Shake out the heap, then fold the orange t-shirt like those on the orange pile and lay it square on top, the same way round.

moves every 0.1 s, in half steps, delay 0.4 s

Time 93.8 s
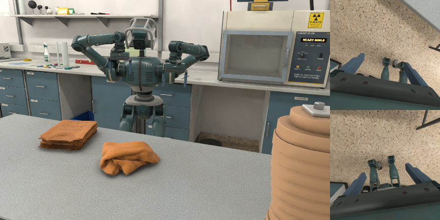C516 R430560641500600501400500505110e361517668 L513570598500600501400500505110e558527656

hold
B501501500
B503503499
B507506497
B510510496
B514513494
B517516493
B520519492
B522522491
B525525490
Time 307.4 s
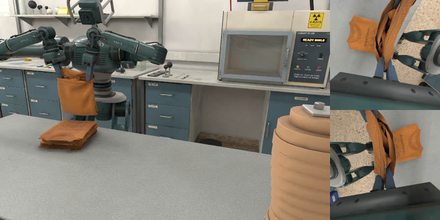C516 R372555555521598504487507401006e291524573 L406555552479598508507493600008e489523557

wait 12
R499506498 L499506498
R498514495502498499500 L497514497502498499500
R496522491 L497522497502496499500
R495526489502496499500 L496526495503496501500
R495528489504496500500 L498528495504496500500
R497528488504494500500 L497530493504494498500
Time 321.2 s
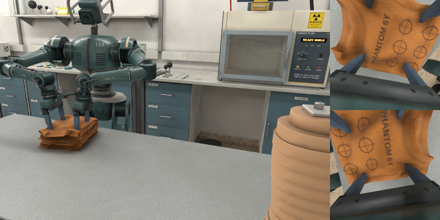C516 R371605530513599502490503401106e301542568 L402605527488599504510497599107e478541553

R501500502
hold
hold
hold
hold
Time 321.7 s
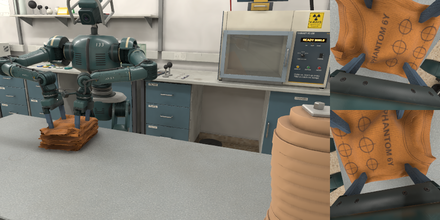C516 R371605533512599502490504401106e300542569 L402605530488599504511497599107e479541553

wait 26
R500490500500502500500 L501490502
R500480500 L501480502500498500500
R500472500500504500500 L501470502
R499468503 L503466501502496499500
R499464503500504500500 L503464501
R497464503500504500500 L503464503500496500500
R489464505499502498500 L512464503
R478464510498500496500 L524464505502498504500
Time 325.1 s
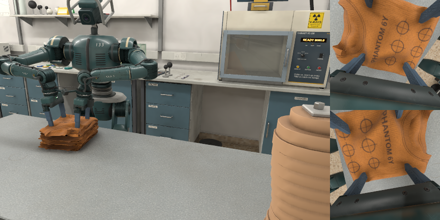C516 R371601533512599502488504401106e300540569 L402601530488599504510497599106e479540553

R463462516499500494500 L543462508502500505500
R449460522499500494500 L559460509501500506500e561480530
R433458527499500494500 L573460512501500506500e575476542
R424458531499500494500 L580460513501500506500
R420462533499500494500 L585462515501500506500
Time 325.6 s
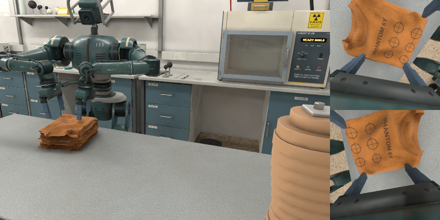C516 R369592534514599501486503401106e296536570 L405592531487599505507496600106e483536554

R420462533499500494500 L587462514501500506500
R426466530499500494500 L582466512501500506500
R433470527500500496500 L573470512
R446476521501500497500 L559476509501500502500
R461482515501500497500 L544482505501500502500
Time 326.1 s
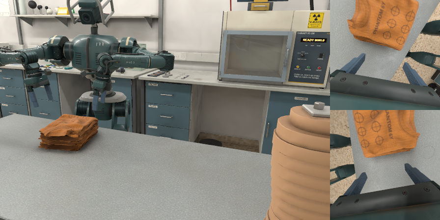C516 R349580542521598500486503401106e276532588 L426580535480598505507496600106e505531569

R479490507 L523492503501500502500
R492498501
hold
hold
hold
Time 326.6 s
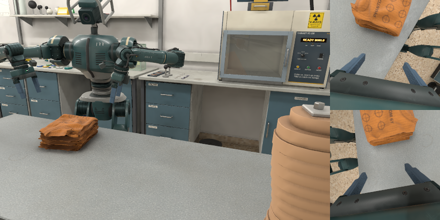C516 R336574548524597500486503401106e269530599 L441574537477597505507496600106e514529579

hold
hold
hold
hold
hold
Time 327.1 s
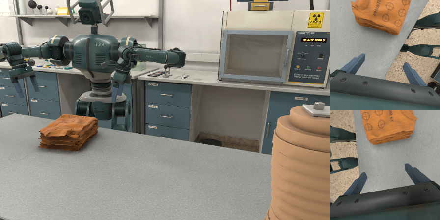C516 R335573548524597500486503401106e268530600 L442573537477597505507496600106e514529579

hold
hold
hold
hold
hold
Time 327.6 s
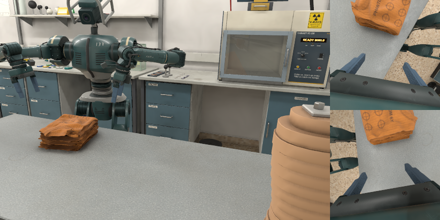C516 R335573548524597500486503401106e268530600 L442574537477597505507496600106e514529579

done
